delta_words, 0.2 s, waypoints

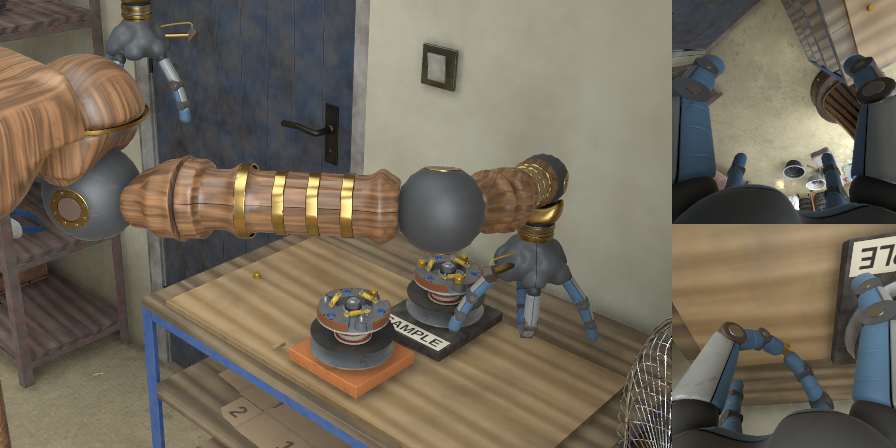R 346 831 1335, 0 100 0, 9 0 100, 8, tips 0 -13 163, 118 0 176, 0 14 163, -117 0 176. L -386 588 1787, 0 100 0, 87 0 -50, 195, tips 0 110 179, 110 0 179, 0 -110 179, -110 0 179. Camera 900, 1 43 90, 100 -2 0

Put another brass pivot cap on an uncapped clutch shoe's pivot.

R left 47 up 25 near 12 cw 13 close 8t500515488i498500501m501477481r501500500 L up 1 tipaway 0
